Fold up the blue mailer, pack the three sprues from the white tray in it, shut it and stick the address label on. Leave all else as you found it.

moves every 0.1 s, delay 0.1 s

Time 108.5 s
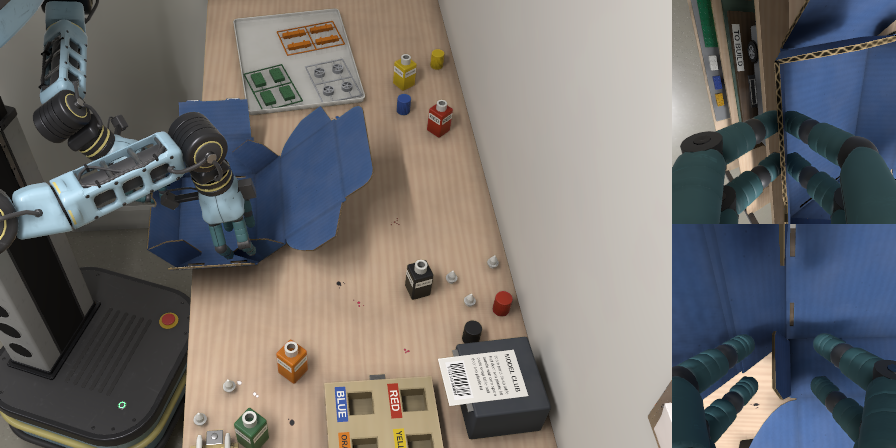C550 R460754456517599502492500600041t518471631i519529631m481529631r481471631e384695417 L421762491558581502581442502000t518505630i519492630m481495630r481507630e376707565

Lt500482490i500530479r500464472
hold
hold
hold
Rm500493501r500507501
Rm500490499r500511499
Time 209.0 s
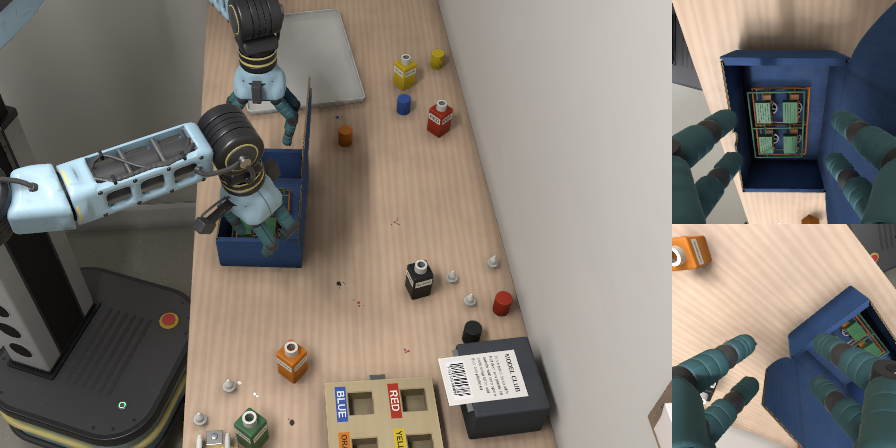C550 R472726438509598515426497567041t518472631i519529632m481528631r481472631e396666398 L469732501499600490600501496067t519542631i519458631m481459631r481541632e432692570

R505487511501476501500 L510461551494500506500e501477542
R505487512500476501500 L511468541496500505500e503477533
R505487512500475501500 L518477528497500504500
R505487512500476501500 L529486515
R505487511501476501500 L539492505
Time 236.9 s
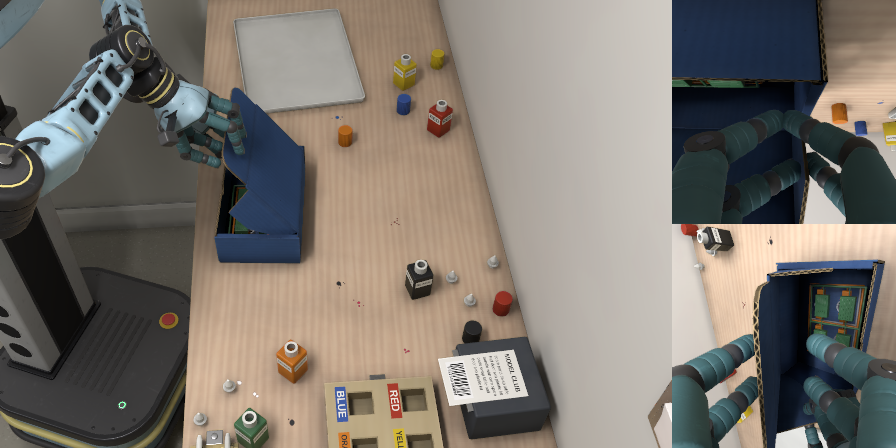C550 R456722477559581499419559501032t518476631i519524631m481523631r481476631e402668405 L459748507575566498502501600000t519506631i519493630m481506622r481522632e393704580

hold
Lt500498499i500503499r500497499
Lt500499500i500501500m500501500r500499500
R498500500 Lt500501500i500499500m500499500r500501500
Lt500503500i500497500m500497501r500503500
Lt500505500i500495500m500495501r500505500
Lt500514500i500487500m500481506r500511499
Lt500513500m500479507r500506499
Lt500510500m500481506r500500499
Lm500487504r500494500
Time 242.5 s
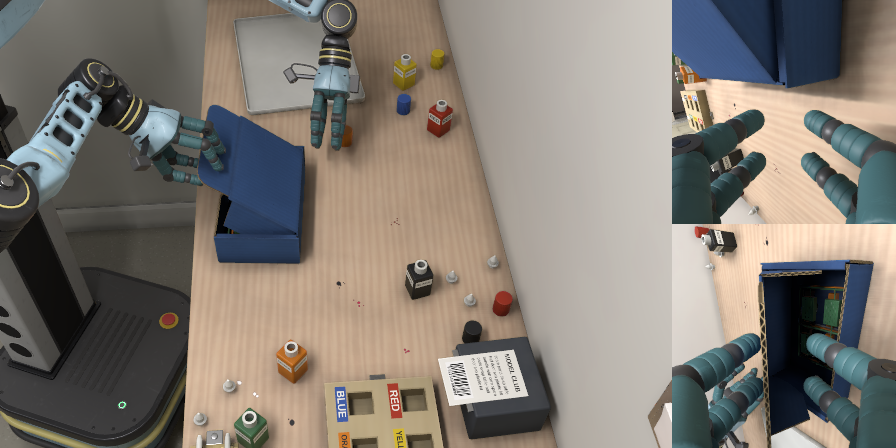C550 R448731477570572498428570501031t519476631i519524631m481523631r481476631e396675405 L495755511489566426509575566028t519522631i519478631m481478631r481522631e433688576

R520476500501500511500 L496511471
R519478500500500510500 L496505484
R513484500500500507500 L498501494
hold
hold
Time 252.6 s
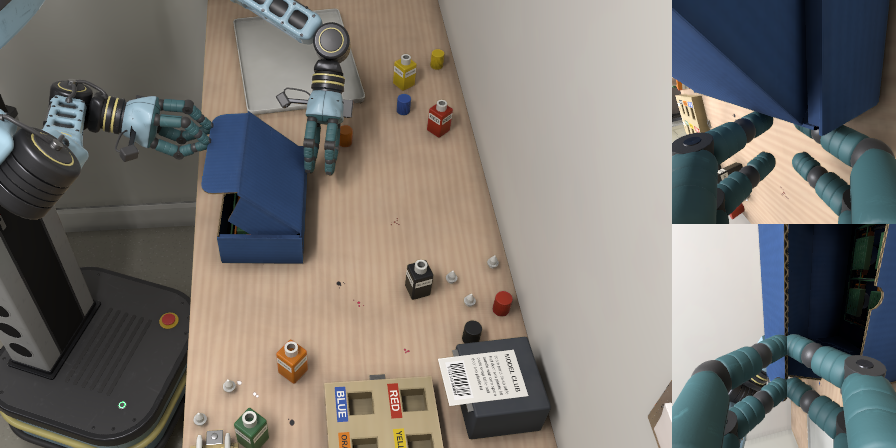C550 R443733496596527499473596500000t519497629i519507630m481507629r481497629e401686428 L492758502490567426509574566014t519514631i519484631m481486631r481515631e433691570

R502501500
R507506499500500502500 Li500494501
R513511498500501503500
R518515498500501504500 Li500495501
R521517498500500504500
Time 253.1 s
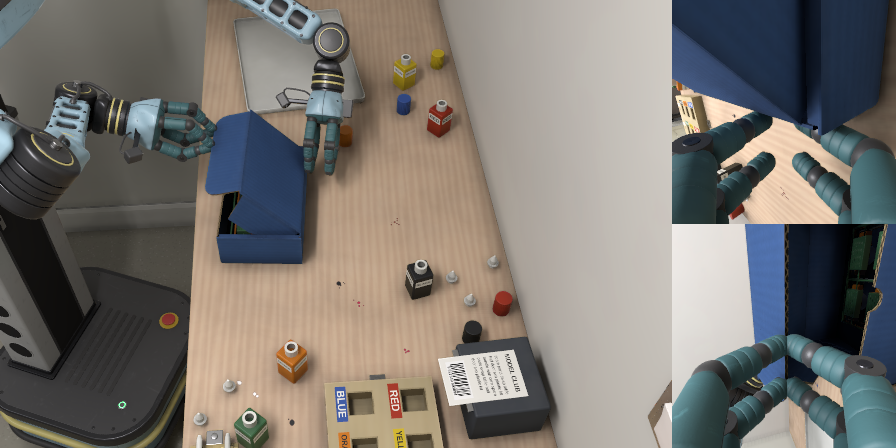C550 R446735496596529499471596500000t519498629i519507629m481506629r481498629e401686428 L492758502490567426509574566015t519514631i519484631m481486631r481515631e433691570

R523517499500500503500
R522516499r500503499 Li500496501
R516511499 Li500497501
Rt500503499i500494497m500494498r500506497
Ri500492497m500492497r500507497 Li500498501
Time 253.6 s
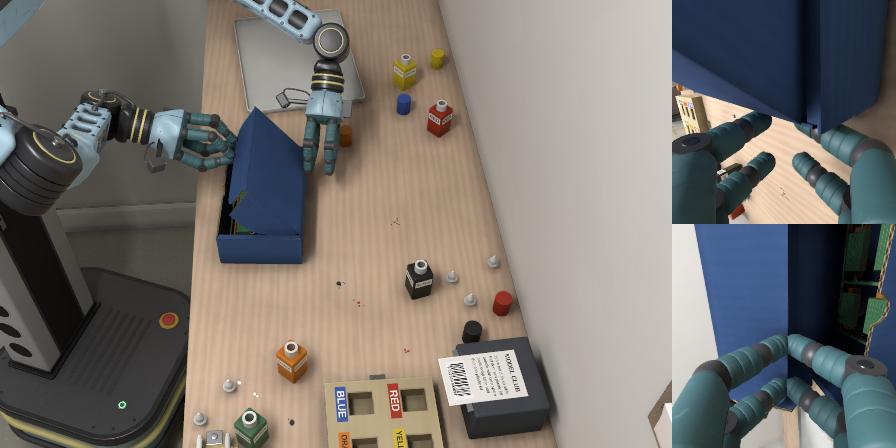C550 R453741496595532498468595500000t519498629i519508630m481507630r481497629e401686430 L492758502490567426509574566015t519514631i519483631m481486631r481515631e433691570

Rt500505498i500491496m500491496r500509496
Rt500506497i500489495m500489495r500510495
Rt500507497i500487494m500488494r500512494 Li500499500
R498499499500500501500
R492497499500500504500t500497500i500496497m500497498r500502498
R485493499500500507500t500482502i500514501m500515501r500482502 Li500499500
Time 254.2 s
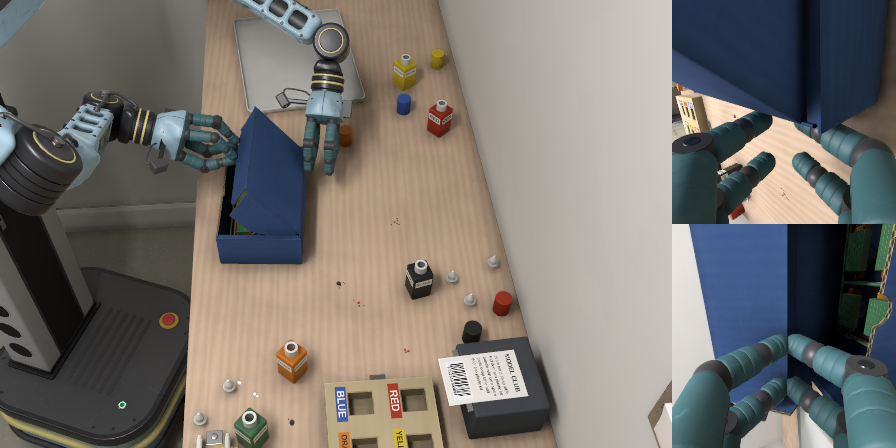C550 R454741495594533498467594500000t519497630i519509630m481508630r481496630e401686430 L492758502489567426509574566014t519514631i519484632m481486631r481515631e433691570

R480488499501500510500t500472502i500526501m500527502r500471502 Li500499500
R478484499501500512500t500474501i500526501m500526501r500468501 Li500500501
R477481499500500512500t500481499i500518500m500518500r500472499 Li500501500
R478478500500500512500r500480498
R479474501500500512500t500495500r500494499
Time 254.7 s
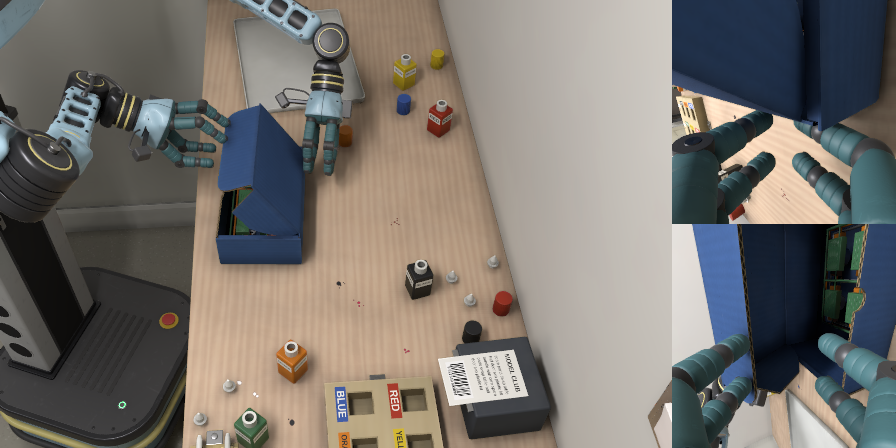C550 R446736495589546499454589501051t519466631i519534631m481534631r481463631e401684425 L492758502489567426509574566014t519514631i519484632m481486631r481515631e433691570

R480471502500500514500r500502500
R481467503500500515500r500506501
R483467503500500515500t500501500
R488475502500500511500
R493485501500500507500 Li500501499
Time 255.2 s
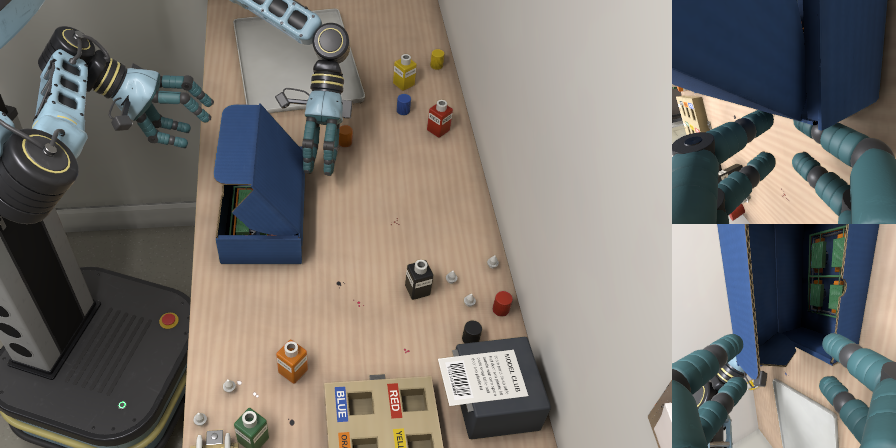C550 R439726496579561499439579501056t519463631i519536631m481536631r481463631e403681422 L492758502489567426509574566014t519514631i519485632m481486631r481515631e433691570

hold
hold
R498499500
hold
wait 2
R512490500500500502500
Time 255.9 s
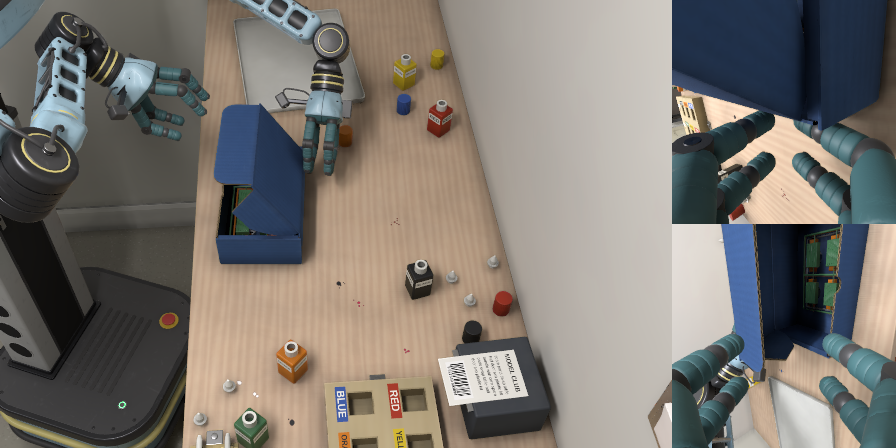C550 R438723497575566499434575501055t519464631i519536631m481536631r481464631e403680422 L492758502489567426509574566013t519514631i519486631m481486631r481515631e433691570

R525480500500499505500
R535472501500499508500
R537471501501499509500
R532475501501499507500
R526483500501500505500
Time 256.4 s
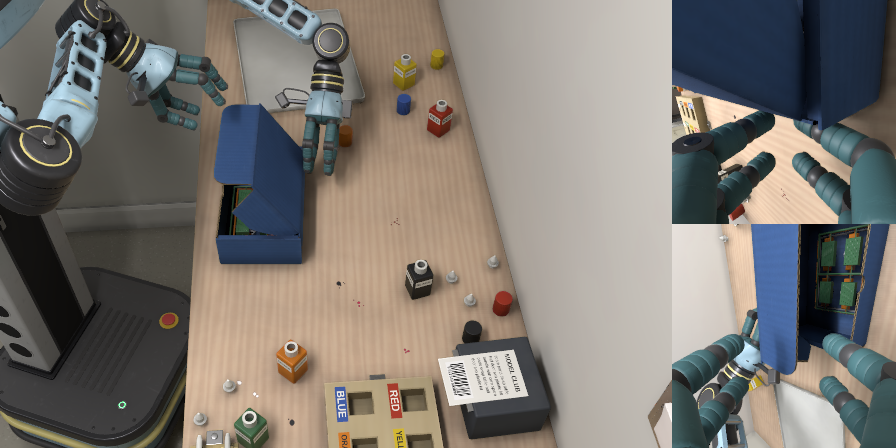C550 R445717497571570499430571500055t519464631i519536631m481536631r481464631e406676422 L492758502489567426509574566013t519514631i519486631m481486631r481515631e433691570

R523494500
R523503499500500501500
R520507499
R514508499
R507512499
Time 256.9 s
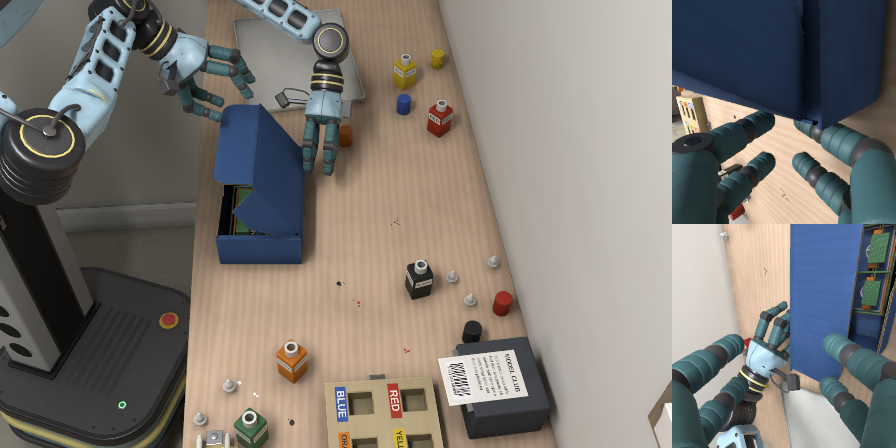C550 R457713497567575499425567501055t519464631i519536631m481536631r481464631e408673422 L492758502489567426509574566013t519514631i519486631m481486631r481515631e432691570

R501517500
R498521499
R498523500
R501523499
R505521499
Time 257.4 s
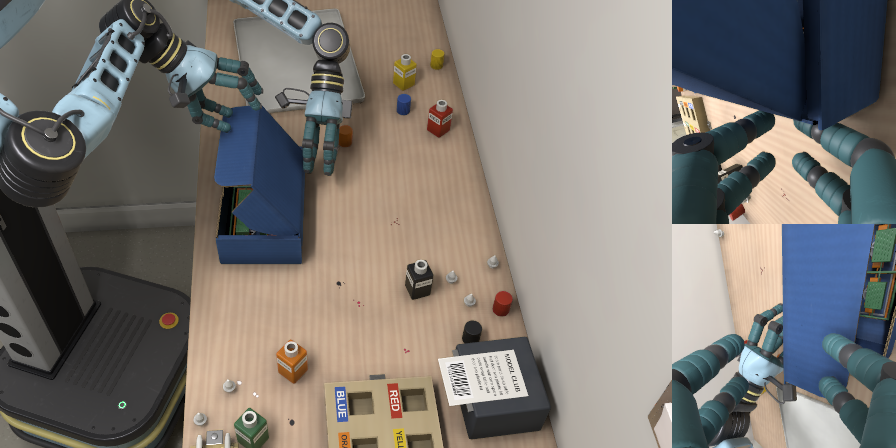C550 R459721497567574500426567500055t519464631i519535631m481535631r481464631e408675423 L492758502489567426509574566013t519514631i519486631m481486631r481515631e432691570

R510519499
R513517499i500501500
R510512499i500502501
R506506499m500501501 Li500500501
hold
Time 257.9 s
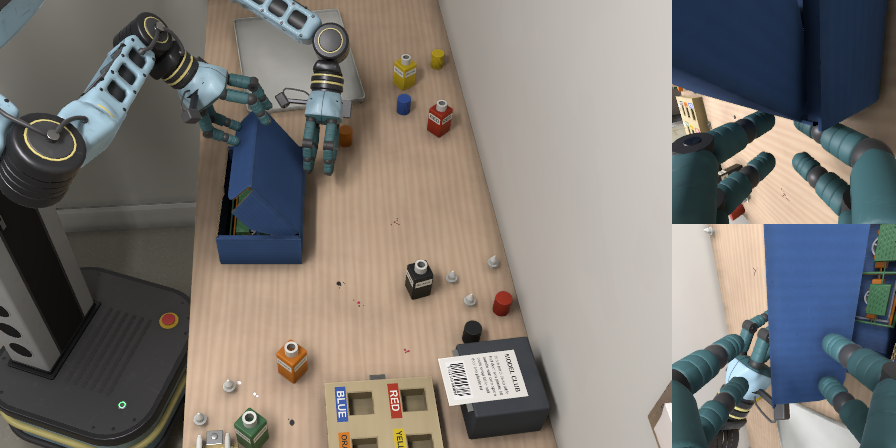C550 R463728497567575499425567500055t519464631i519535631m481535631r481464631e407676425 L492758502489567426509574566013t519514631i519486631m481486631r481515631e433691570

hold
Ri500502500
Li500499500
Rt500506500i500495500m500494500r500506500
R499501499500500501500t500512500i500488500m500488500r500512500
R498502500500500502500t500512500r500512500
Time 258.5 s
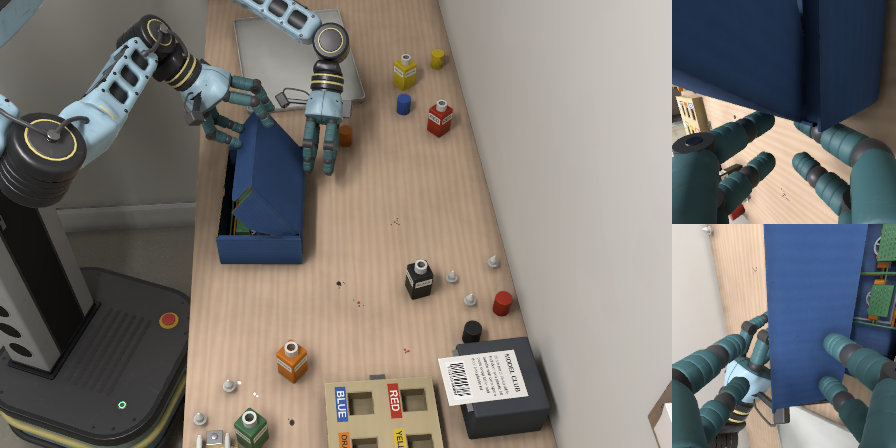C550 R464729497566575500425566500052t519467631i519535631m481535632r481466631e407677425 L492758502489567426509574566013t519514631i519485631m481486631r481515631e433691570

R497502500500500503500t500505500i500489500m500489500r500507500
R497502500500500504500t500502500i500494500r500506500
R497502499500500505500t500505499i500494498m500494498r500507498
R497503499500500505500t500514496i500484495m500483494r500520494
R497503499500500504500t500521492i500473489m500473488r500530487
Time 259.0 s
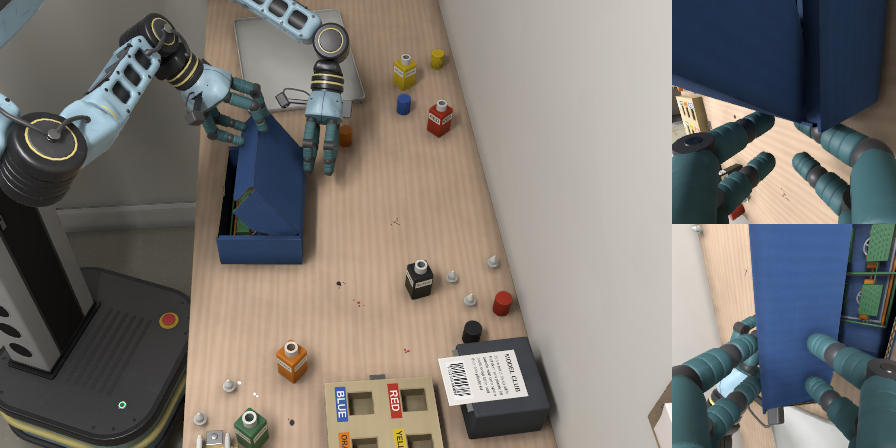C550 R463729497563578500422563500034t519475631i519524631m481525632r481475631e407676425 L492758502489567426509574566013t519514631i519485631m481486631r481515631e433691570

R497503500500500504500t500515494i500478491m500478491r500524490
R497503500500500504500t500508498i500487496m500488497r500514495
R497503500500500505500t500500502i500499501m500500502r500504500
R497503500501500505500t500498503i500504503m500503503r500500501
R498504500501500505500t500497502m500504502r500499501
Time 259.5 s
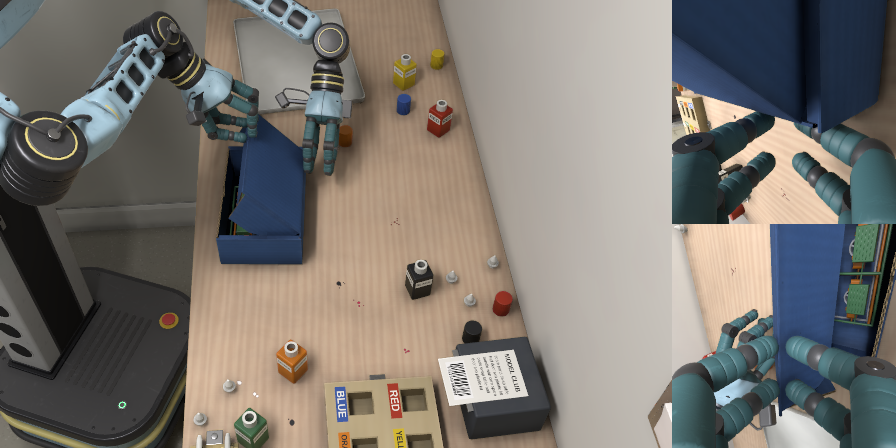C550 R461731497557582499418557500005t519488628i519509627m481509627r481489628e407676425 L492758502489567426509574566013t519514631i519486631m481486631r481515631e433691570

R497508499500500505500t500496501i500506502m500506502r500497501
R495512499500500506500t500496501i500506502m500506503r500496501 Li500499500
R493516499500500506500t500492502i500512504m500513504r500489503
R491518499500500506500i500512503m500513503r500488502
R493514499i500511503m500512503r500490502
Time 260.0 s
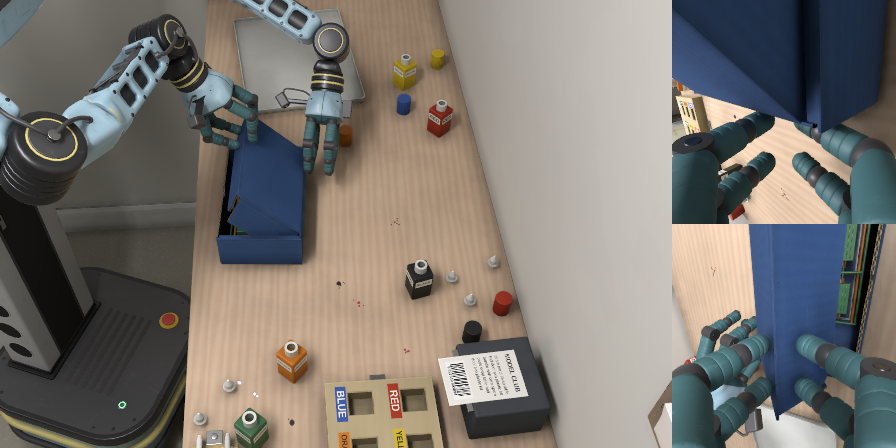C550 R460734497550587500413550501021t519481631i519519630m481518630r481481631e407677426 L492758502489567426509574566013t519514631i519485631m481486631r481515631e433691570

Rt500498500r500497500
Rr500501500
Ri500501500
R499499499i500499500m500499500r500502500
R499499499m500498500
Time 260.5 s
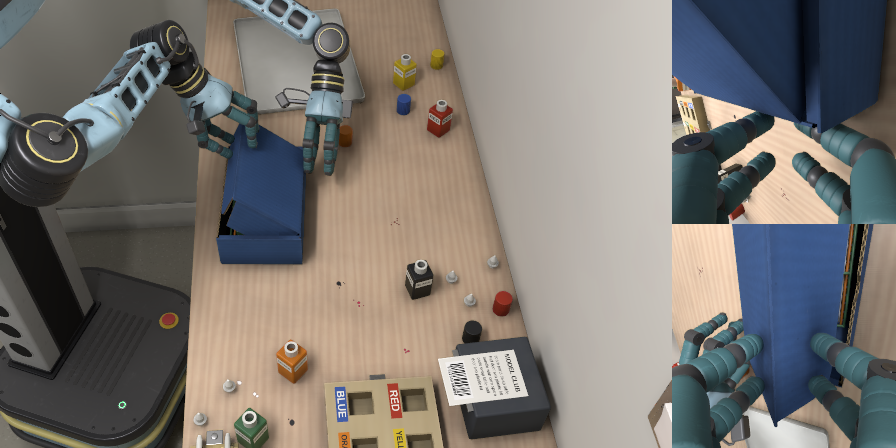C550 R458737497547588500412547501033t519478631i519527632m481527632r481477631e406678426 L492758502489567426509574566013t519514631i519485631m481486631r481515631e433691570

R497504499500500499500i500497500m500497500
R495511499500500497500i500496499m500496499
R493518499500500494500i500496499m500496499
R491521499500500491500i500495499m500495499
R489522499500500487500t500501500i500495499m500495499
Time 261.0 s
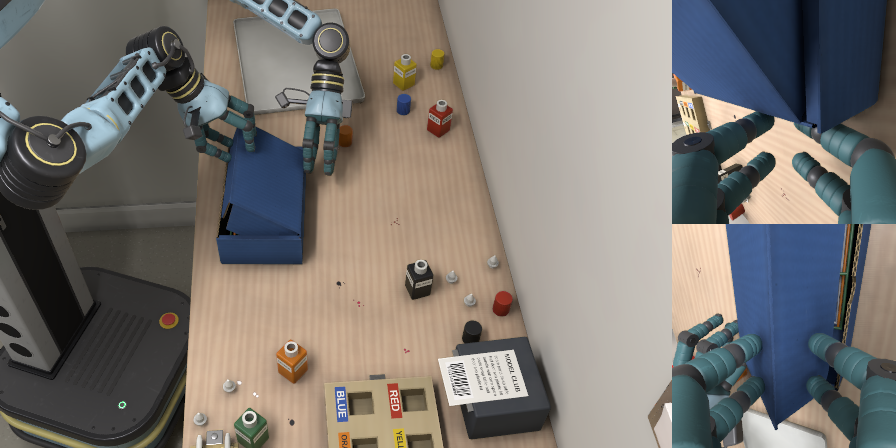C550 R457740497550587500413550501032t519477631i519525632m481526632r481477631e405679426 L492758502489567426509574566013t519514631i519485631m481486631r481515631e433691570

R486521499500500484500i500495499m500495499
R488516500500500486500i500494499m500494499r500502500
Rt500502500
R495504500i500495499m500495499r500503499
Rm500495499r500504499
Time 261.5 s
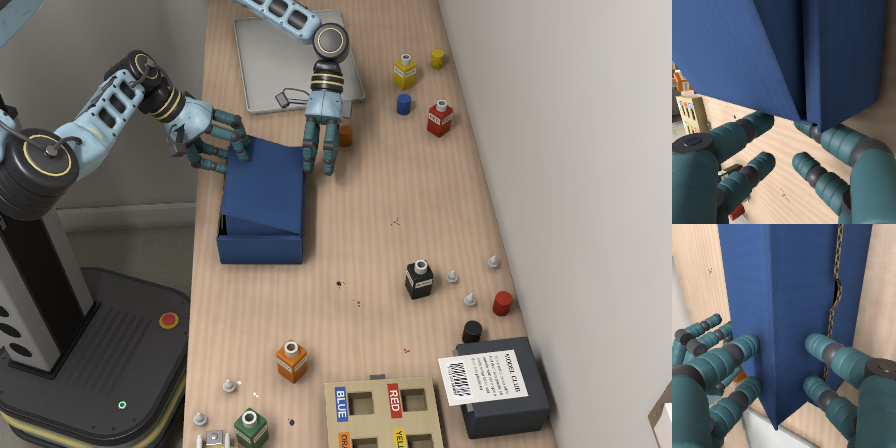C550 R453747497564577499423564500031t519476632i519523631m481523631r481476632e402684426 L492758502489567426509574566013t519514631i519485631m481486631r481515631e433691570

Rt500504499
Ri500496499r500505499
Rt500505499m500496499
R498502499500500505500r500506498
R497505499500500511500t500505499r500506498
R496507499500500517500t500505498i500497499r500506498 Li500500501
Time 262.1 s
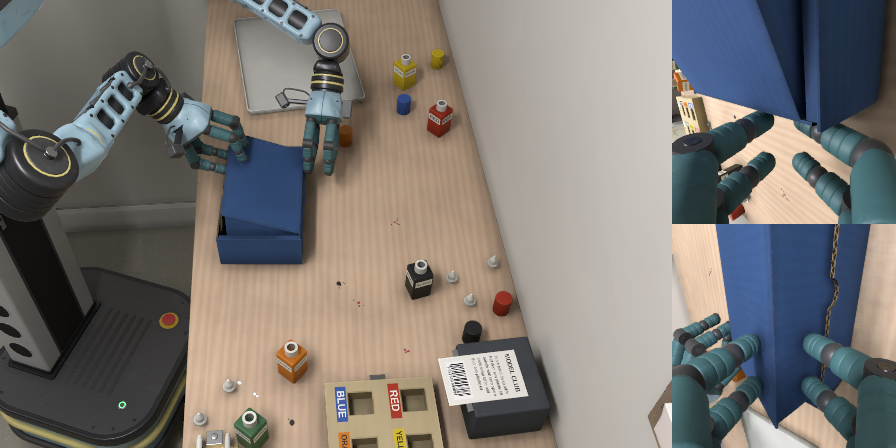C550 R453747497563577499423563500029t519477632i519521631m481521631r481476632e401684426 L492758502489567426509574566013t519514631i519485631m481486631r481515631e432691570

R495508499500500520500m500497499
R496507499501500522500 Li500501500
R497506500501500522500m500499499
R498507500501500522500i500501501
R499508500500500522500t500501500i500503501m500501500r500502500
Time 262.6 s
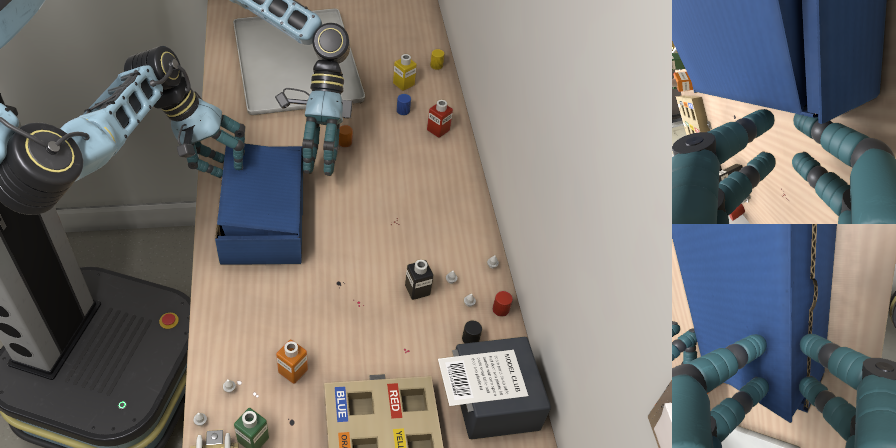C550 R452750497541591499409541501023t519480630i519519630m481519630r481480630e403683428 L492758502489567426509574566013t519514631i519485631m481486631r481515631e432691570

R499508500500500518500t500500501m500502501r500501501
R498508500501500514500m500503501r500500501
R498506500t500498501
Rr500499500
R499502499500500502500t500498500
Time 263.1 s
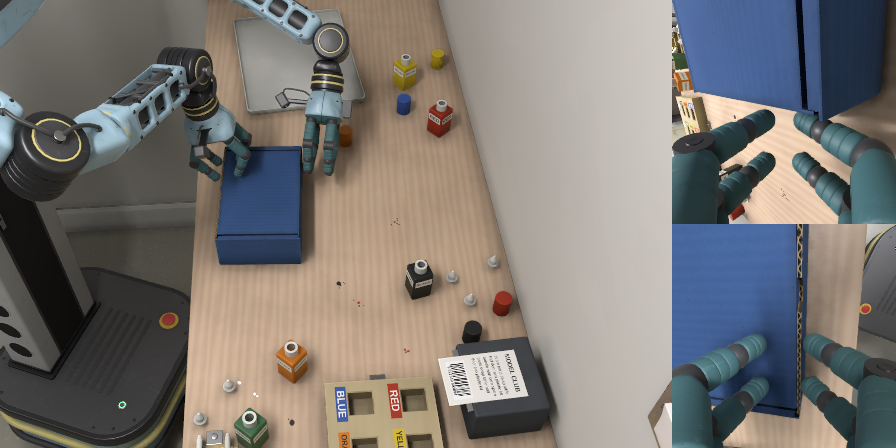C550 R451754497519598500402519501026t519480631i519522631m481521631r481480631e405682432 L492758502489567426509574566012t519514631i519486631m481486631r481515631e432691570

Rr500499500
R499500499r500499500
Rt500498501r500498501
hold
hold
R499489499t500498500i500501500m500501500r500497500 L502491510500498500500
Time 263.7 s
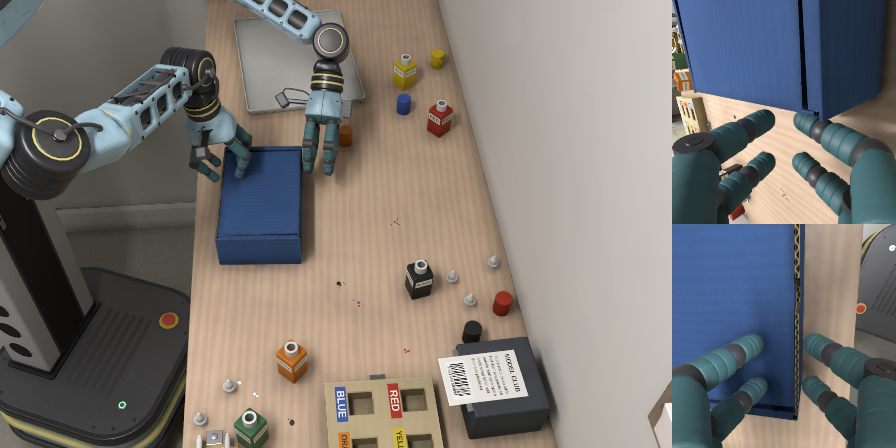C550 R451754497517599500401517501028t519478631i519522631m481522631r481479631e405682432 L492758502489567426509574566012t519514631i519486631m481486631r481515631e432691570

R499479499r500497500 L505482520500497500500
R500474498500500499500t500499500r500498500 L505471530500497500500
R499477493500500498500t500501500i500501500r500500499 L503462534
R501483482499501496500t500501500r500501500 L501455537
R503488469498503493500 L500452536500500499500
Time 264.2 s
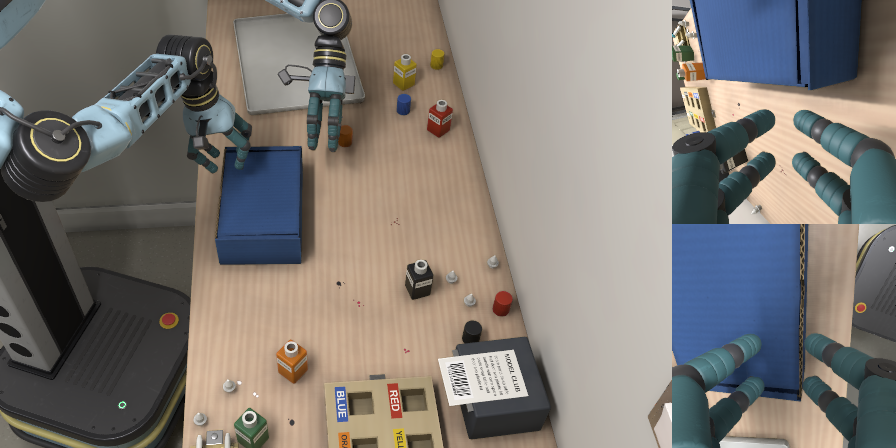C550 R451747496518598500402518501030t519477631i519523631m481523631r481476631e406680430 L493750511492567426507574567012t519514631i519486631m481486631r481515631e431689579

R506492453498504490500 L498459530501503497500
R508494441497505487500 L497468520503507495500
R509494434497506486500 L495479509505511491500
R509494431497506485500 L494487500506515488500
R509494430497506484500 L492493495507518486500
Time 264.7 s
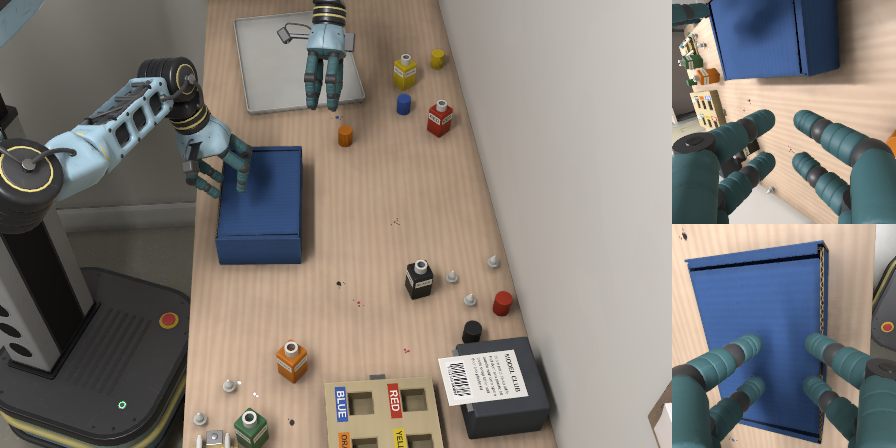C550 R455744476533594495406533506030t519477631i519523631m481523631r481477631e402678414 L493736521491570429517571568012t519514631i519486631m481486631r481515631e429683590

R509494430496506484500 L491495493508519485500
R509494430496506484500 L491496493508519484500
R509494430496506484500 L491495493508519484500
R509494429496506484500 L491496493508519484500
R509494429496506484500 L491496492508519485500
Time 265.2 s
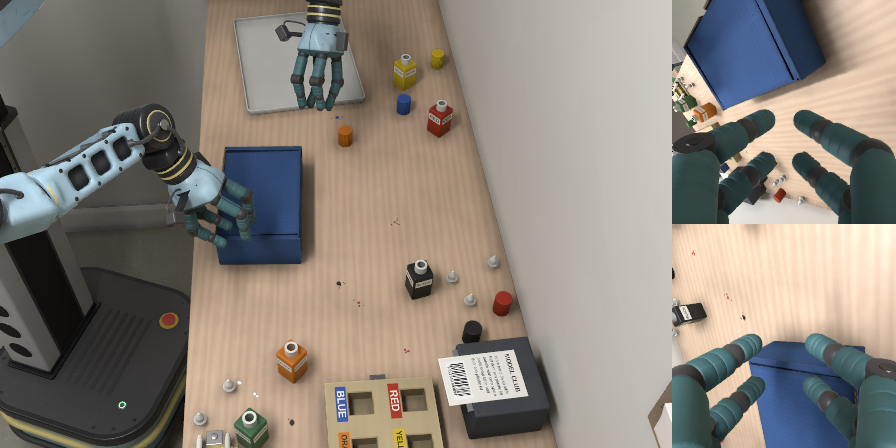C550 R459741448552584488416554511030t519477631i519523631m481523631r481477631e390673396 L490735519490579440549557567012t519514631i519486631m481486631r481515631e430681591

R509494430497507484500 L491496492508519485500
R509494430497507484500 L491496492508519485500
R509494430496506484500 L491496493508519484500
R509494430496506484500 L491496493508519484500
R509494430496506484500 L492496493508519484500
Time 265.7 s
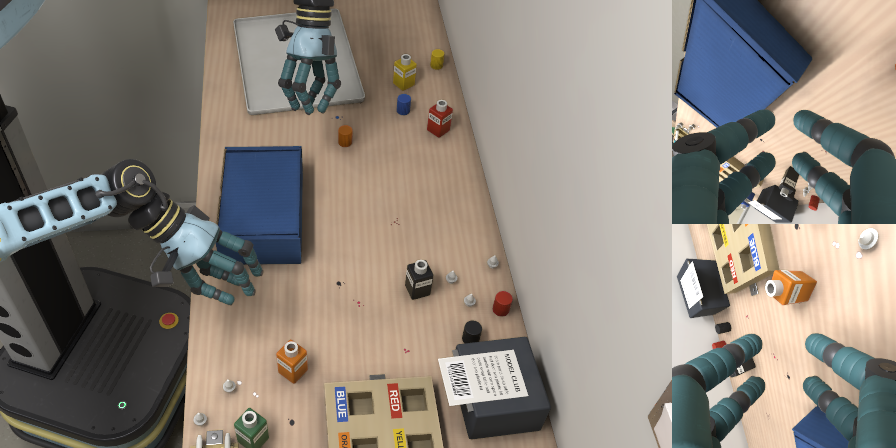C550 R464739420568570479431571515030t519477631i519523631m481523631r481477631e376669385 L487734516494587452575536555012t519514631i519486631m481486631r481515631e431680592

R509494430496506484500 L491496493508519484500
R509494430496506484500 L491496493508519484500
R509494430496506484500 L491496493508519484500
R509494430497506484500 L491496493508519485500
R509495434497506485500e493502499 L491496494508519485500
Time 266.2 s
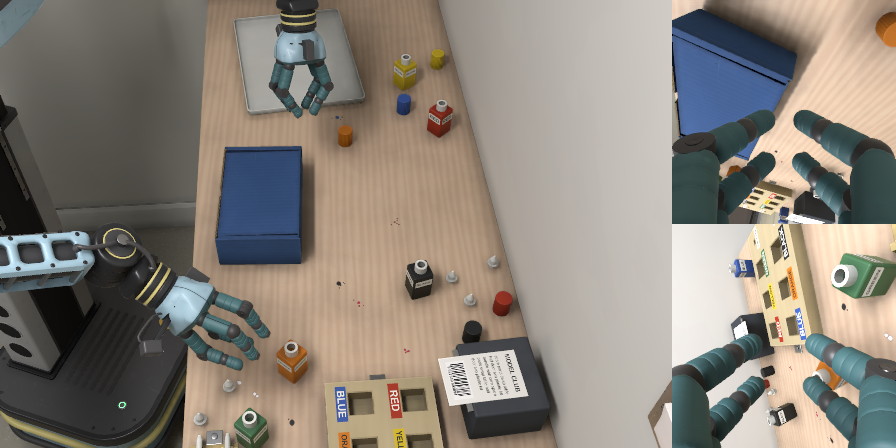C550 R469736391579553470450585516030t519477631i519523631m481523631r481477631e366667381 L484732513503593462593512536012t519514631i519486631m481486631r481515631e432678592

R505497452498505489500 L491497494508519485500e504495500
L491497494508519484500
L491497493508519484500
R500499498 L491497494508519484500
L490497494508519485500
